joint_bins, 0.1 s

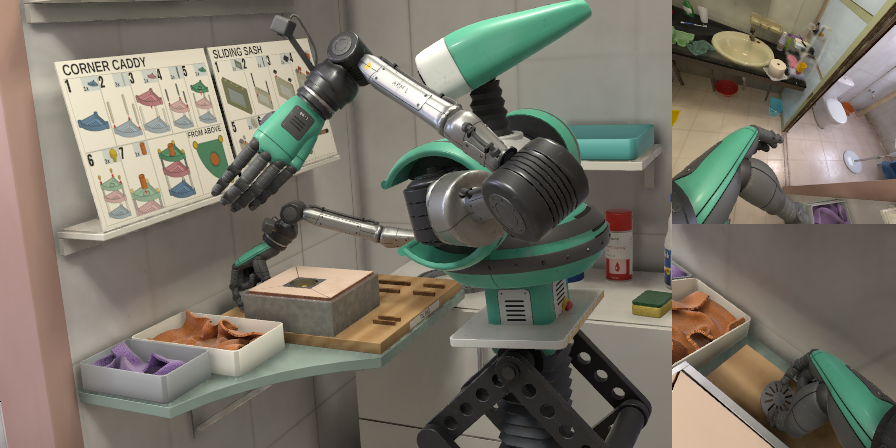R joints 49 16 -24 69 35 -69 10, 656 -137 890, -6 20 -98, 98 18 -2, 24, tips 15 19 125, 15 72 126, 7 44 65, -10 41 58, -21 40 52. L joints 83 139 -22 142 108 -87 139, 263 405 1287, 81 -13 -57, 12 -92 38, 96, tips 15 12 123, 21 -106 124, 4 -106 125, -13 -107 122, -28 -104 102. Torso joints 279. Base. Camera -465 1421 1472, 48 -85 -22, -87 -48 -7

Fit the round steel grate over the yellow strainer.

131 129 129 133 128 121 131 25 128 128 128 128 128 128 128 129 128 127 128 128 128 128 128 128 128 128 128 128 128 128 255 128 128 128 128 128 128 128 128 128 128 128 128 128 128 128 128 128 128 128
